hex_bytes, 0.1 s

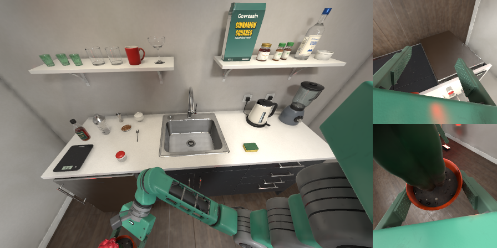R -206 575 14, -36 57 -74, -89 1 45, 87. L -292 651 -140, -32 90 29, -87 -41 29, 90. Base. Head -68 42. Camera 1706, 0 67 74, 100 0 0

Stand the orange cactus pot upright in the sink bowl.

8008008008008008003148008008008008008002368626CF7AA800800
